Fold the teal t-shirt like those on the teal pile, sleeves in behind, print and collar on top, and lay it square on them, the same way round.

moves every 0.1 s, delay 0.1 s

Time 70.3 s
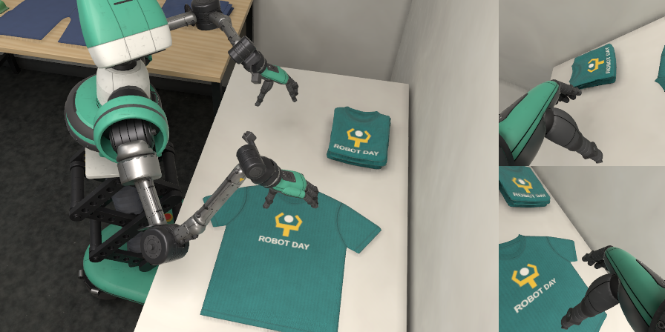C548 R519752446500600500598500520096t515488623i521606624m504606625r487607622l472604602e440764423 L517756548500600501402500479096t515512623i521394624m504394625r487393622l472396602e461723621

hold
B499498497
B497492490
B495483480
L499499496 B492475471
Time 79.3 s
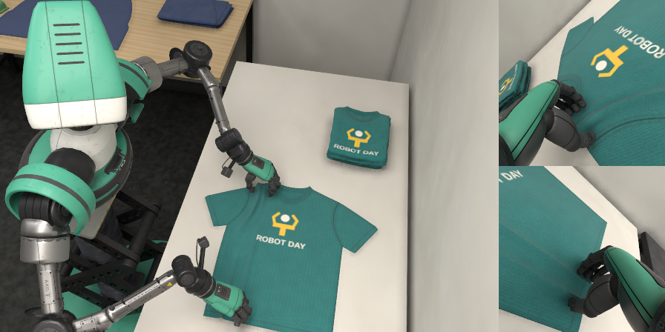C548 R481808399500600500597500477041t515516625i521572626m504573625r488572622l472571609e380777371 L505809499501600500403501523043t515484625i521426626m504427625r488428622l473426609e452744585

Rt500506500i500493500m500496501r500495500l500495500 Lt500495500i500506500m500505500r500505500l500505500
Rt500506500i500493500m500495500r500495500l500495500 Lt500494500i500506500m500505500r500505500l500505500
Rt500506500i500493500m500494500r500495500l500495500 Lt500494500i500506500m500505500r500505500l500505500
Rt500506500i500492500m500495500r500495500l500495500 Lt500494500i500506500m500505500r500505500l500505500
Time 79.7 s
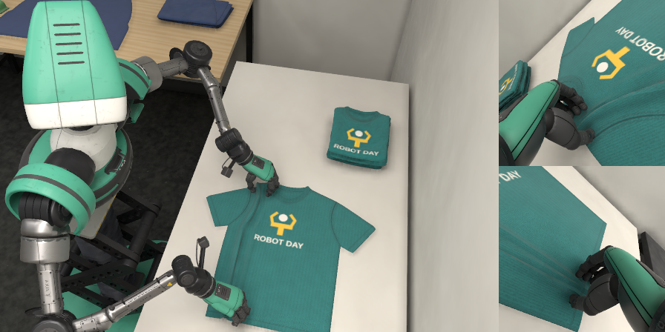C548 R481808399500600500597500477029t515521625i521564626m504567625r488566622l472565609e380777371 L505809499501600500403501523032t515479625i521432626m504433625r488435622l473432609e452744585

Rt500507500i500492499m500495500r500495500l500495500 L500503500t500494500i500506500m500505500r500505500l500505500
Rt500507500i500492499m500495500r500495500l500495500 Lt500494500i500506500m500505500r500505500l500505500
Rt500507500i500492499m500495500r500495500l500495500 Lt500493499i500506499m500505500r500505500l500505500
Rt500507499m500495500r500494500l501495500 Lt500493499i500506499m500505500r500505500l500505500
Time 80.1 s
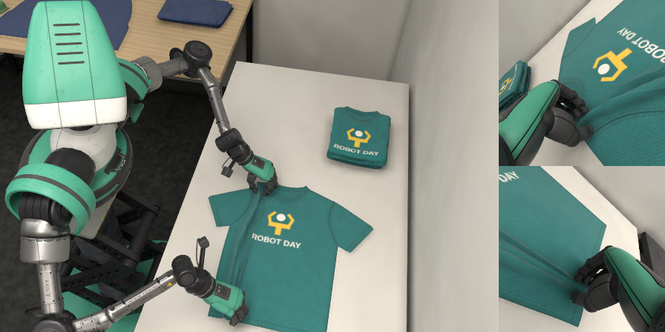C548 R481808399500600501597500477015t515528625i521556626m504560625r488559622l472558609e380777371 L505809499501600500403500523019t515473625i521439626m504439625r488441622l473439609e452744585

Rt500508499i500493499m500495500r500494500l501495500 L499504500t500494500i500506500m500505500r500505500l500505500
Rt500508499m500495500r500494500l500495500 Lm500505500r500505500l500505500
Rt500502500i500495499m500495500r500494500l500495500 Lt500496500i500505500m500504500r500506500l500505500
R500503500t500502499i499498499m500495500r500495500 Lt500494500i500506499m500505500r500506500l500505500
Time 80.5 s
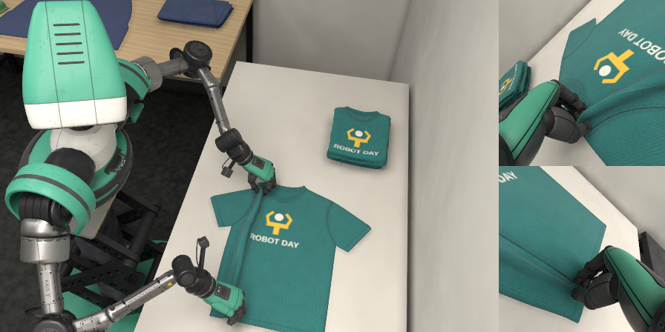C548 R481808399500600501597500477005t515532625i522551626m504554625r488552622l472552609e380777371 L505809499501600500403501523006t515467625i521446626m504446625r488447622l473445609e452744585

Rm500495500 Lt500493500i500506499m500505500l500505500
Rt501512497i499495498m500499499 Lt500497500i500506499m500505500
Rt502524493i499490496m500497497 L499504501t500490497m500503498
Rt504534487i499485493m500495496 Lt502477492i499512496m500506497
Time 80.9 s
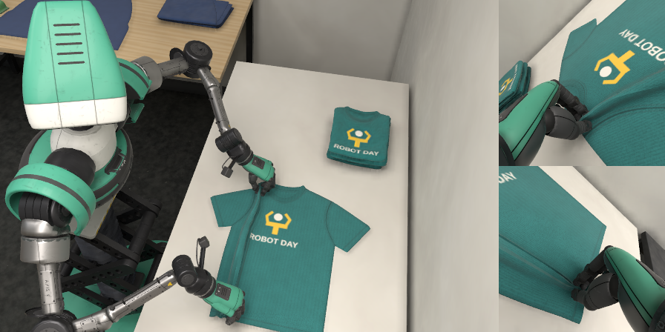C548 R481808399500600501597500477003t515530625i521548625m504549626r488547622l472549609e380777371 L505809499501600500403501523002t515466626i521449626m504449626r488453622l472451610e452744585

R500504500t504536485i498483492m501493496 Lt503466485i498517492m501509495
Rm501493496 L500503501t504464483i497519491m501511495
R500503499
Rm500492496
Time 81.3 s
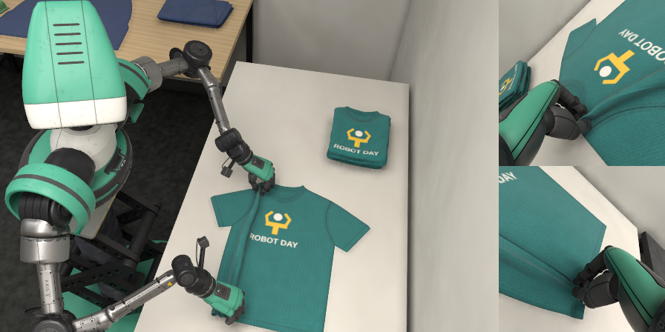C548 R481808399500600501597500477001t515534625i521549625m505550625r488547622l472549609e380777371 L504809499501600500403500523000t515464625i522449626m504449626r488453622l473451609e452744585

R500504500t504535484i497481491m500491496 L500504501
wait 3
R500503500 L500504500500500501500
hold
hold
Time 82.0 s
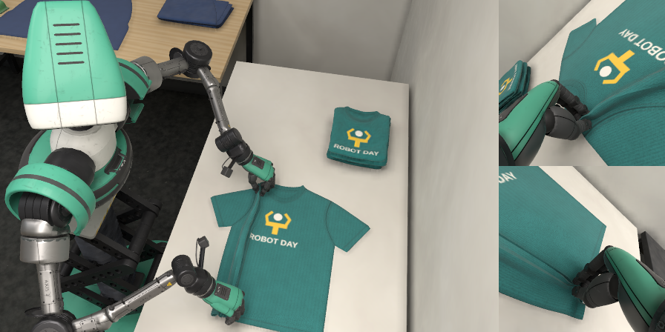C548 R481808399500600501597500477000t515534625i522549625m503550625r488547622l472549609e380777371 L504809499500600500403500523000t516464625i522449626m504449626r488453622l473451609e452744585

L500504501
R500504500
L500503501
hold
L500504500
hold
R500503500
hold
hold
R500504500
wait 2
R501501499 L501501501
R502499499 L502498500
R503496499 L503495500
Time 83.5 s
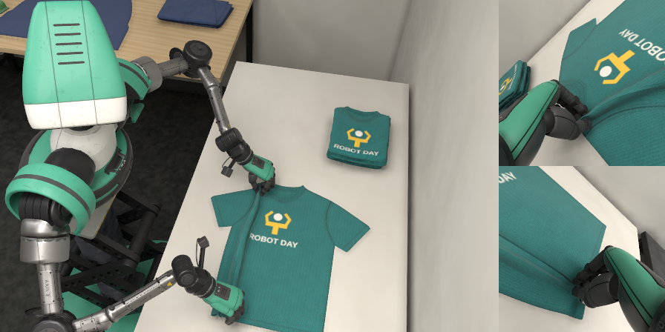C548 R481808398500600501597500477000t515534625i522549625m503550625r488547622l472549609e380777371 L505809500500600500403500523000t516464625i522449626m504449626r488453622l473451609e452743585

R504492499 L504492500
R504490499 L504490500
R505489499 L505489499
R506488498m501491495 L506488499
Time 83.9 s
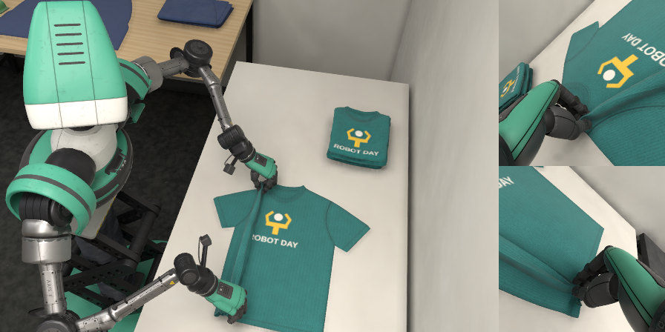C548 R482804398500600501597500477000t515535625i522549625m503550625r488547622l472549609e382777371 L506805499500600500403500523000t516464625i522449626m504449626r488453622l473451609e452743585

R507487498 L508487499
R509486498 L509486499
R510485497t504535484 L510485499
R510485497499500500500 L510485498
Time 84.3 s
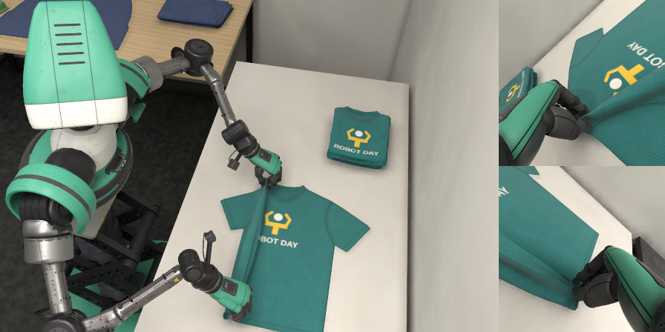C548 R486798397500600501597500477000t515535625i522549625m502549625r488547622l472549609e388776371 L510799499500600500403500523000t516464625i522449626m504449626r488453622l473451609e454741584

R511484497 L511485498
R513484497 L513483498
R514483497 L514483497
R515483497 L515483497
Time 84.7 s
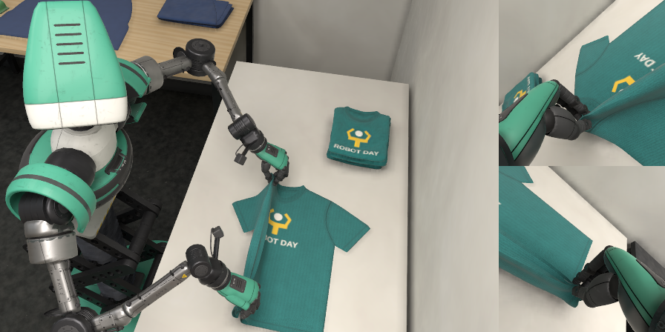C548 R491792396500600500597500477000t515535625i522550625m502549625r488547622l472549609e393775371 L515793497500600500403500523000t516464625i522449626m504449626r488453622l473451609e455740582

R516482496 L516483497
R517482496 L517483497
R518483496 L518482497
R518483496 L518482496e508492492
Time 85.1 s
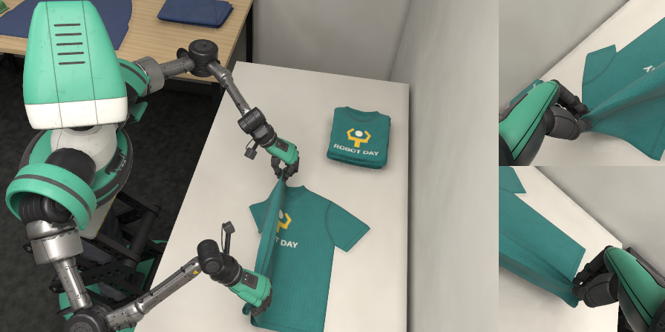C548 R498784394500600500597500477000t515535625i522550625m502549625r488547622l472549609e401773372 L522785496500600500403499523000t516464625i522449626m504449626r488453622l473451609e459738579

R518483496 L518483496
R518483496 L518484497
R518484496 L518484497
R518485497 L517485497
